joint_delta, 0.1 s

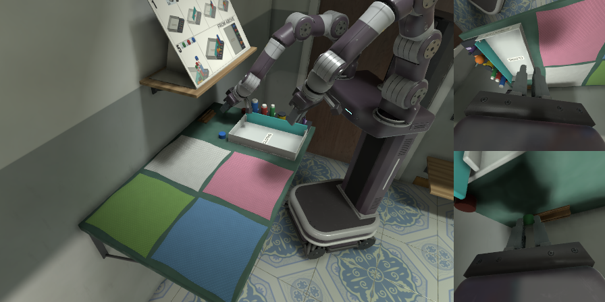R joints -11 41 33 68 -66 36 116, 605 -207 50, 41 -47 -78, 76 65 1, 21. L joints 12 13 7 111 30 47 -96, 441 188 216, 16 -34 -93, 90 45 -1, 15. Torso joints 662. Base. Camera 794 890 704, -13 -76 -64, -98 18 -1

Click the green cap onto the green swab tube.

R469455508532513521508492
